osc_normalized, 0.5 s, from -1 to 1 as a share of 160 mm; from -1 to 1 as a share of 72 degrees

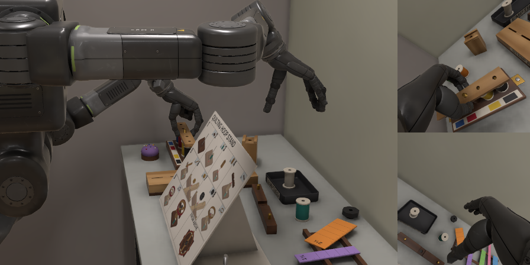R 570 2 267, 0 0 -100, 100 0 0, 96, tips 15 -12 123, 21 106 124, 4 106 125, -13 107 122, -28 104 102. L 393 390 83, 0 0 -100, -100 0 0, 29, tips 15 -23 124, 23 -67 125, 6 -67 125, -10 -43 56, -22 -42 51. Base. Camera 119 -1138 638, 19 92 -34, 98 -20 0

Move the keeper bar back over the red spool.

[0.000, 0.000, 0.000, 0.000, 0.000, 0.000, -1.00, 0.000, 0.000, 0.000, 0.000, 0.000, 0.000, 0.000, 0.000, 0.000, 0.000, 0.000, 0.000, 0.000, 0.000, 0.000, 0.000, 0.001, 0.045, 0.000, 0.000, -0.004, 0.18, -0.004, 0.071, 0.007, 0.002, -0.062, 0.004, 0.000, -0.064, 0.004, 0.000, 0.001, 0.010, -0.001, 0.006, 0.006, 0.000, 0.000, 0.000]
